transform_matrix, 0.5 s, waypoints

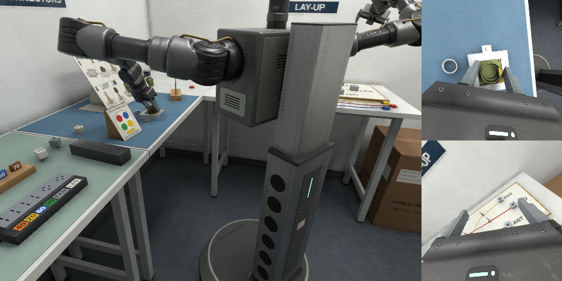R 106 -814 1259, 45 -75 -47, -89 -35 -29, 110. L 535 223 896, 16 -46 -87, -95 -32 0, 52. Base. Camera -505 700 1292, 70 -56 -45, -62 -79 1
right matrix: -0.052 -0.890 0.454 0.106 -0.553 -0.353 -0.755 -0.814 0.832 -0.290 -0.474 1.259; gripper: 0.110
left matrix: 0.284 -0.946 0.157 0.535 -0.824 -0.324 -0.464 0.223 0.490 0.003 -0.872 0.896; gripper: 0.052
base: 0.000 0.000 0.000

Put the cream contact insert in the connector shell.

right matrix: -0.052 -0.890 0.453 0.106 -0.553 -0.353 -0.755 -0.813 0.832 -0.290 -0.473 1.259
left matrix: 0.323 -0.932 0.164 0.566 -0.818 -0.362 -0.448 0.268 0.477 0.010 -0.879 0.943; gripper: 0.056
